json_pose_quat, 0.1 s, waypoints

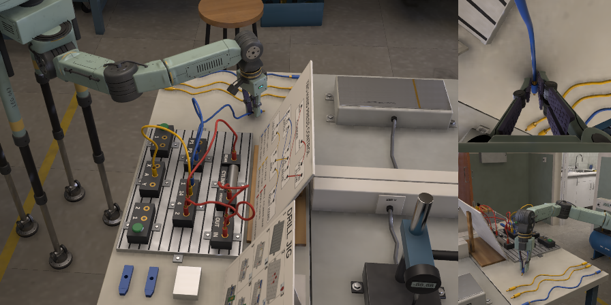R 788 296 26, 2 11 -99, -97 23 0, 12. Base. Camera 1672 -865 1199, -48 56 -68, 77 64 -2
{"arm": {"position": [0.788, 0.296, 0.026], "rotation": [0.044, -0.618, 0.784, 0.035], "gripper": 0.012}, "base": [0.000, 0.000, 0.000]}

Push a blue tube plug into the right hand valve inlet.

{"arm": {"position": [0.780, 0.290, 0.066], "rotation": [0.042, -0.618, 0.785, 0.035], "gripper": 0.000}}
